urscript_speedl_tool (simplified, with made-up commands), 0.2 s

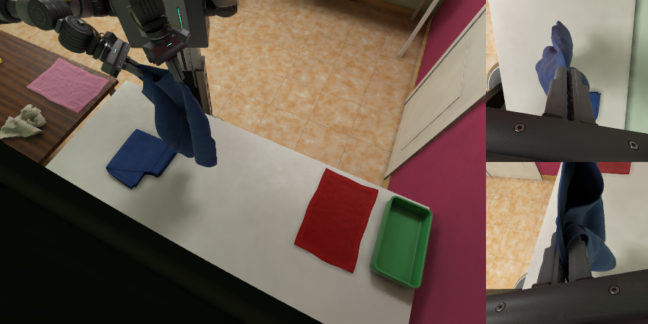R -309 647 649, 76 64 -7, -8 -1 -100, 6. L -191 607 602, 20 96 -21, -65 -2 -76, 3. Base. Camera 1272, 1 89 45, 100 -1 0

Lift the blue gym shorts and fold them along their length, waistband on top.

right: speedl(in_tool([0.004, 0.040, 0.022, -0.08, 0.35, 0.08]), a=5)
right: rq_move(243)
left: speedl(in_tool([0.031, 0.035, -0.027, -0.09, 0.13, 0.11]), a=5)
left: rq_move(251)
set_base([0.000, 0.000, 0.00])
